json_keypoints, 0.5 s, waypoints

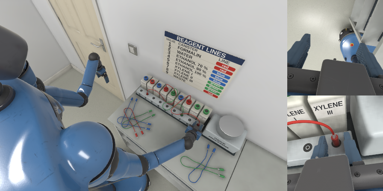R 635 -385 78, 89 0 -46, 0 -100 0, 34. L 500 427 162, 0 0 -100, 0 -100 0, 94. Base. Camera 109 -391 1065, 41 39 -82, 62 -78 -6
{"right": {"points": [528.5, -385.4, 133.6, 634.9, -358.2, 78.2, 634.9, -412.4, 78.2]}, "left": {"points": [500.4, 427.3, 281.6, 500.3, 370.3, 161.6, 500.3, 484.3, 161.6]}, "base": [0.0, 0.0, 0.000]}

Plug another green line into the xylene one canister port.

{"right": {"points": [457.8, -405.5, 158.3, 556.5, -381.5, 88.3, 560.8, -437.7, 98.5]}, "left": {"points": [500.0, 427.4, 281.6, 500.0, 370.4, 161.7, 500.0, 484.4, 161.6]}}
